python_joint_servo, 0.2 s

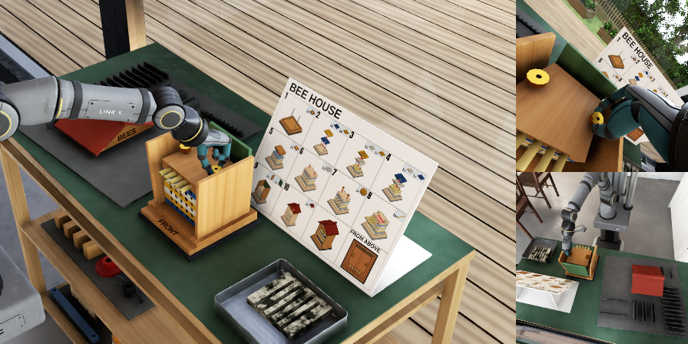R joints 20 21 5 88 7 34 -13, 580 -125 173, 1 1 -100, 99 -14 1, 7, tips 7 25 103, 18 53 105, 5 38 52. Torso joints 498. Base. Camera -164 -1167 1131, 51 61 -60, 78 -63 1
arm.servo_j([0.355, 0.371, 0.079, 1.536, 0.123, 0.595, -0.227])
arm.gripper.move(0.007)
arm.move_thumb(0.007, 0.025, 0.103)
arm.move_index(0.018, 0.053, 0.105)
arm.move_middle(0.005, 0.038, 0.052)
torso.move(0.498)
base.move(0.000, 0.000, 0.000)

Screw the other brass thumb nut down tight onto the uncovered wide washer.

arm.servo_j([0.458, 0.400, 0.174, 1.500, 0.227, 0.642, -0.468])
arm.gripper.move(0.000)
arm.move_thumb(0.018, 0.045, 0.097)
arm.move_index(0.016, 0.034, 0.097)
